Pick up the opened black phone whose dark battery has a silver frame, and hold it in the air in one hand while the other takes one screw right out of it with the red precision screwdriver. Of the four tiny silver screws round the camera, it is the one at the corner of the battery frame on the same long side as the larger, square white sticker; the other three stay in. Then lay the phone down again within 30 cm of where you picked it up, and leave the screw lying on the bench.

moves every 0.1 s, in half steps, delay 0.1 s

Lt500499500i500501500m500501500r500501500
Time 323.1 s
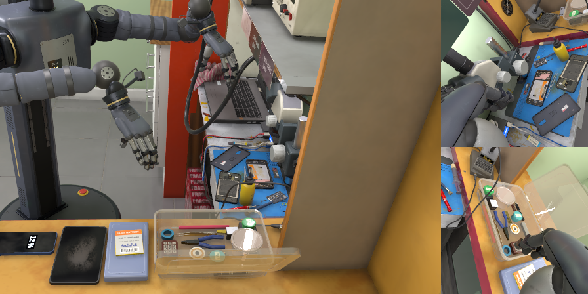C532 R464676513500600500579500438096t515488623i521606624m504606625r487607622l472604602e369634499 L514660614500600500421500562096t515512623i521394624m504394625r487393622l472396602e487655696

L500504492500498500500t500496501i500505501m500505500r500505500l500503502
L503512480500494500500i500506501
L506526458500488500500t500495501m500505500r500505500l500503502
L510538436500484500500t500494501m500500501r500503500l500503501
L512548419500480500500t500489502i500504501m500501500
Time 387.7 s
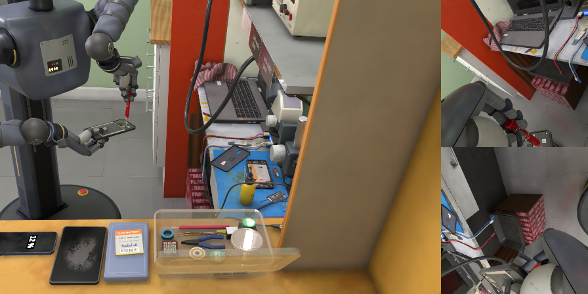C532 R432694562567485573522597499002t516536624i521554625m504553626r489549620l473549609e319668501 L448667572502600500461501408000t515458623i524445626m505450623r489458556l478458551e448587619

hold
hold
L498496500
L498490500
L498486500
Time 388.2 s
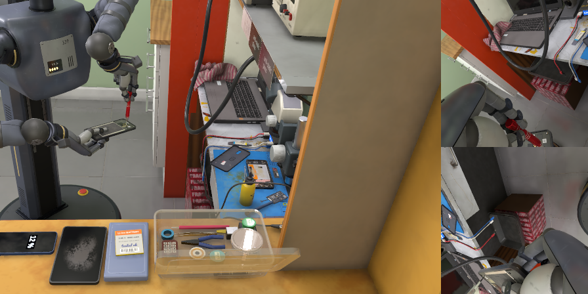C532 R432694562567485573522597499002t516536624i521554625m504553626r489549620l473549609e319668501 L448667572502600500461501408000t515458623i524445626m506450624r489458556l478458551e448587619

L498484500500504500500t502493498i497512496m500498502e507502504
L497488497503522497500e516510502
L495494497505544495500e529518501
L494498499501572494500t502491497i497513495e542518515
L498500501498592493500t502490497i496514495m501499501e548512532
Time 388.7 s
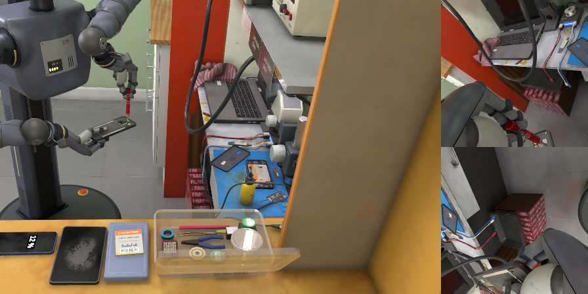C532 R432694562567485573523597499002t515536624i521553625m504553626r488550620l473549609e319668501 L447664572504600502441504420000t515459624i525445627m506450625r489458556l478458551e451588620

L499500506494602492500
L499498506493604494500t503488496m500501500
L499498504496604493500t503486495i496514494m500501499
L499500504496602493500t503486494i496515494
L501500504496602493500t503485494i496516494m500502499e557514593
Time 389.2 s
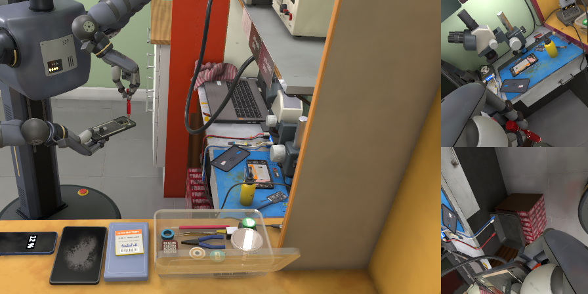C532 R432694562567485573523597499002t515536624i521553625m504553626r488550620l473549609e319668501 L447664572507599491400508502000t515458624i525446626m506451625r489458556l478458551e463589633

L503500505495604495500i495515494
L503500505495604495500t501487495i496508497m500507496e567550613
L503500505495602495500
L505500503495594495500
L506500501495586495500i498507497e534562589
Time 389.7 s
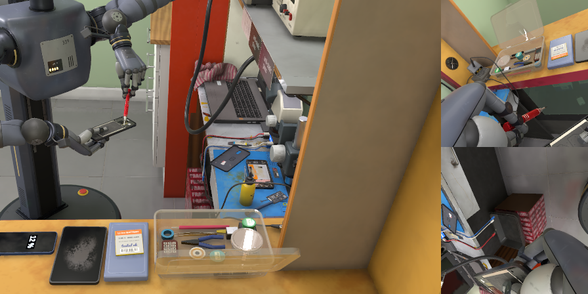C532 R432694562567485573523597499002t515536624i521553625m504553626r488550620l473549609e319668501 L447664573500599484445514582000t514454622i523451625m506448625r489458556l478458551e480599661

L504502499497580495500
L504500499497572497500
L505500497497566497500
L505498497497564497500e522560512
Rr500496498 L505500497497566497500e531588493
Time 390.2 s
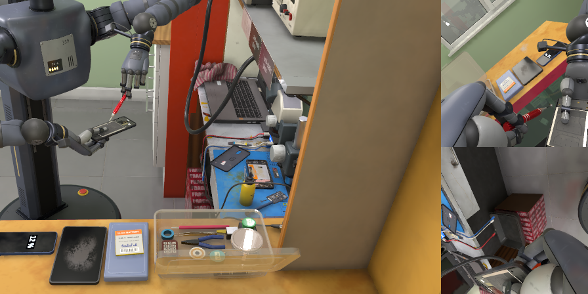C532 R432694562567485573523597499002t515536624i521553625m504553626r488550620l473549609e319668501 L447664573494598483505517598000t514454622i524451625m506448625r489458556l478458551e486613677

L504500499497568497500t502490496m499508496e531602477
L504500499497576495500t502489495m499509495e526602455
L503502497496590493500
L501502496496600493500
L499500496495604495500
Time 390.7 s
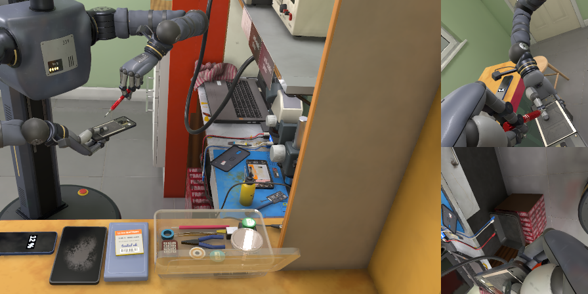C532 R432694562567485573523597499002t515536624i521553625m504553626r488550620l473549609e319668501 L448664573487598488574518565000t514454622i524451625m506449625r489458556l478458551e493637669

L499498496495606495500
L499500496496606493500e479502379
L497500495496604491500e469480383
L497500495496604491500e461472391
L497500495496602491500e456464403
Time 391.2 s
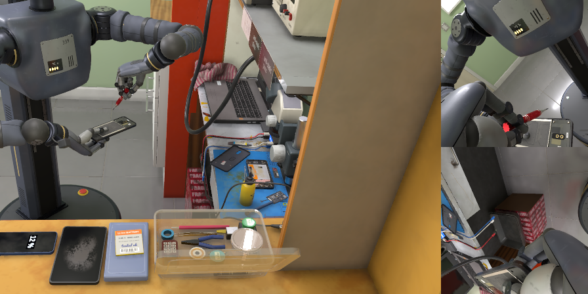C532 R432694562567485573523597499002t515536624i521553625m504553626r488550620l473549609e319668501 L448664572485599498596514475000t514454622i524451625m506449625r489458556l478458551e489641640

L497500497496594491500e456430427
L496500499496586491500e449378450
L498498500498572491500e441370465
L500496500498558493500e443398473
L500500500499536498500t502490496m500508496e464444487
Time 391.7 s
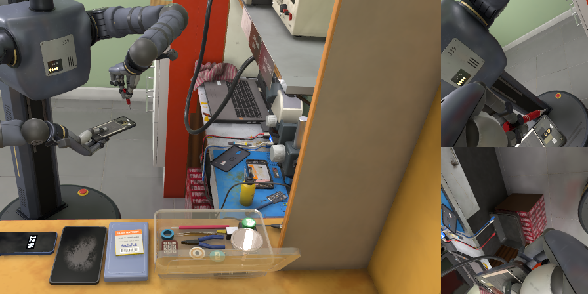C532 R432694562567485573523597499002t515536624i521553625m504553626r488550620l473549609e319668501 L448664571492600505550508414000t514454622i524451625m506449625r489458556l478458551e477619622

Lt502494498i498505498m500506497
L502504500
L502502500t501498499i499502499m500504498
Lt501497499i499503499
Lt502495498m500506497
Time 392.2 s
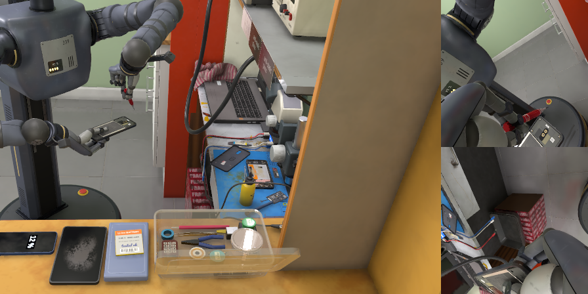C532 R432694562567485573523597499002t515536624i521553625m504553626r488550620l473549609e319668501 L448665571493600505540508409000t514455623i524451625m506448626r489458556l478458551e472612620

Lt502493498i498505498r500499500
Lt502491497m499507497
Lt502490496i497506497m499508496
Lt502488495i497507497m499509495
Rt505529487r501495498 Lt502491496i498506497m500508496
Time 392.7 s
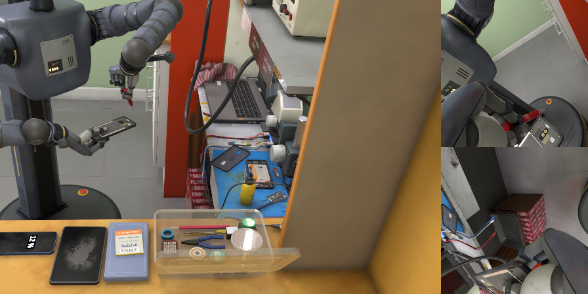C532 R432694562567485573523597499002t515536624i521553625m504553626r488550620l473549609e319668501 L448665571493600505541508409000t514454622i524451625m506448626r490457556l478458551e472612620

Lt502498499i499503499m500505498r500500499l500500499
Lm500504498
Lr500501500l501500500
Lt502495498i499504498m500506497r500500501l501500500
Lt502493498i498505498r500499500
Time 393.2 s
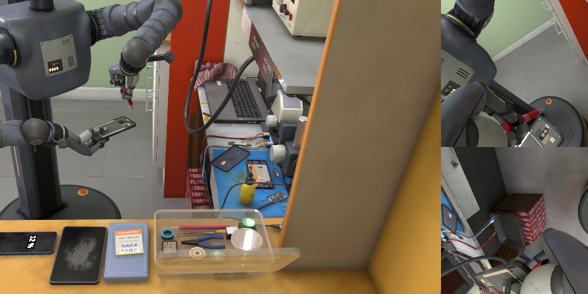C532 R432694562567485573523597499002t515536624i521553625m504553626r488549620l473549609e319668501 L448665571493600505541508409000t514455622i524450625m505448626r490457556l478458551e472612620

Lt500510502m500504498r500499500
hold
hold
Li500499500
Li501497501
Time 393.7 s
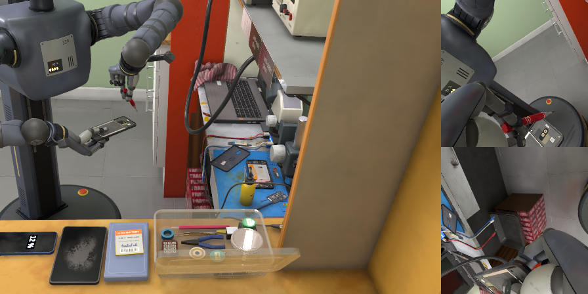C532 R432694562567485573523597499002t515536624i521553625m504553626r488549620l473549609e319668501 L448665571493600505541508409000t513464624i522455624m505449625r490457556l478458551e472612620

Li502495502
hold
Li501498501
hold
Li499501500
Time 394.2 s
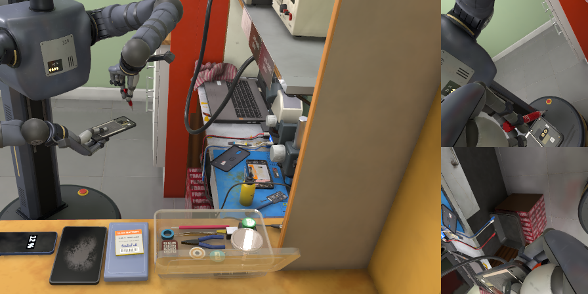C532 R432694562567485573523597499002t515536624i521553625m504553626r488549620l473549609e319668501 L448665571493600505541508409000t514465624i524451625m505449625r490457556l478458551e472612620

hold
hold
Li500499500
hold
Li501497501
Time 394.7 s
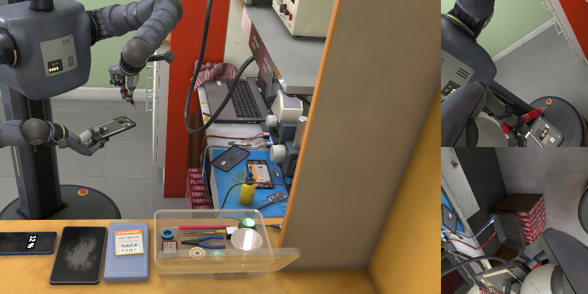C532 R432694562567485573523597499002t515536624i521553625m504553626r488549620l473549609e319668501 L448665571493600505541508409000t514465624i523453624m505450625r490457556l478458551e472612620

Li502494502m500502499
Lm500502499
Lm500503499
Li501496501m500504498
hold
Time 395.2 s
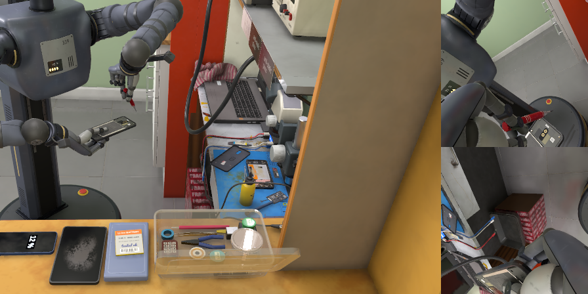C532 R432694562567485573523597499002t515536624i521553625m504553626r488549620l473549609e319668501 L448665571493600505541508409000t514465624i523452625m505449625r490457556l478458551e472612620

hold
hold
Li502494502
hold
L500498500496502501500
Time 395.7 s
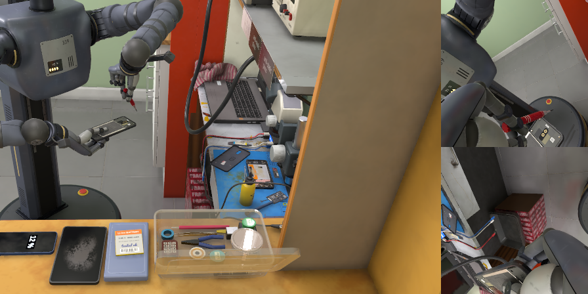C532 R432694562567485573523597499002t515536624i521553625m504553626r488549620l473549609e319668501 L448665571493600505541508409000t514465624i523453625m505450625r490457556l478458551e472612620

L498494500491502502500i501496501
L498490500486504505500i500498500
L498488500482506508500
L498488500477508511500i501496501
L500490502475508510500i502494502e518494535
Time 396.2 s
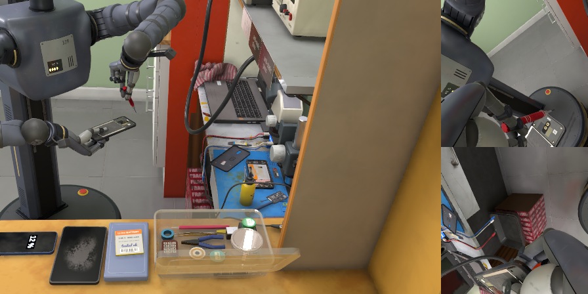C532 R432694562567485573523597499002t515536624i521553625m504553626r488549620l473549609e319668501 L447663571489599494537498407000t514465624i523454624m505450625r490457556l478458551e474612623

L500492502475508510500
L500492500475508510500
L500496500475508510500i501496501
L502500500475508510500
L501504502475508510500e521510538
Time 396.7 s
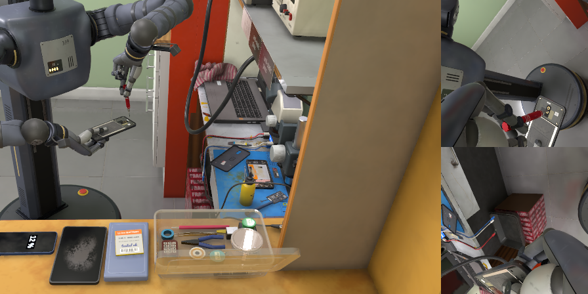C532 R432694562567485573523597499002t515536624i521553625m504553626r488549620l473549609e319668501 L447661570478593471531479407000t514465624i524452625m505450625r490457556l478458551e480612633

L501508502475508510500
L501510502475508508500i501495502
L502514500477508509500
L502512500484506508500
L502510500488504505500
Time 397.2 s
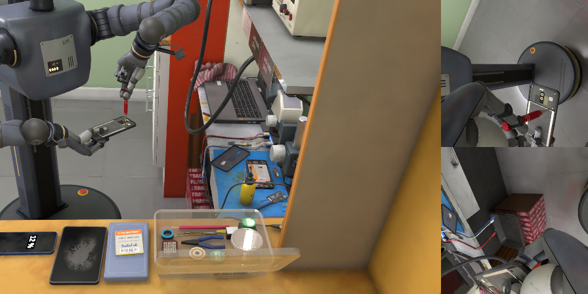C532 R432694562567485573523597499002t515536624i521553625m504553626r488549620l473549609e319668501 L447663569468583454527461412000t514465624i523451625m505449625r490457556l478458551e485617643

hold
Li501498501
hold
Li500499500
hold
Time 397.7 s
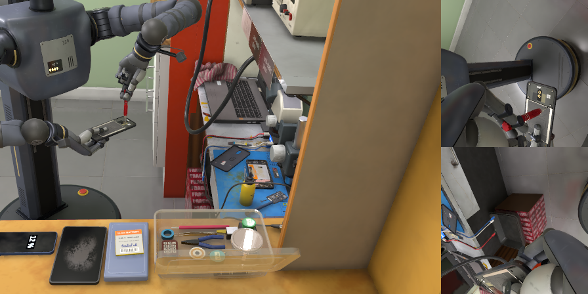C532 R432694562567485573523597499002t515536624i521553625m504553626r488549620l473549609e319668501 L447664569466580451526458413000t514465624i524451625m505449625r490457556l478458551e487619645

hold
Li502494502m500502499
hold
hold
L500498500501500502500i500498501m500503499
